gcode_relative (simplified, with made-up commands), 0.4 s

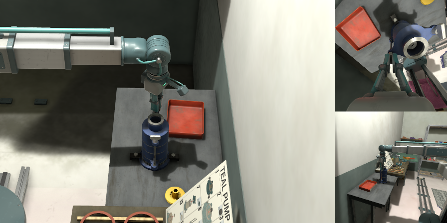R 757 55 160, 0 0 -100, -50 -87 0, 5. Base. Camera 745 -977 1252, 3 68 -73, 100 0 4

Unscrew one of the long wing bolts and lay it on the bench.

G91 G1 X0.2 Y0.1 Z1.1 A0.0 B0.0 C16.2 S0.0
